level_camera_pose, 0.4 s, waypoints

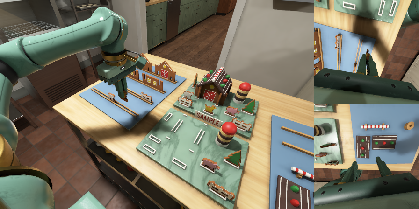R 374 284 85, 0 100 1, 95 0 -32, 55. L -121 316 398, 0 100 1, -59 1 -81, 6. Base. Head 34 43. Camera 464, 0 68 73, 100 0 0
R593571271500600501595500468055 L470579350500600501441501419006 B500500500 E500500

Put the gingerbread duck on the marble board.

L495582324500600500442500418006
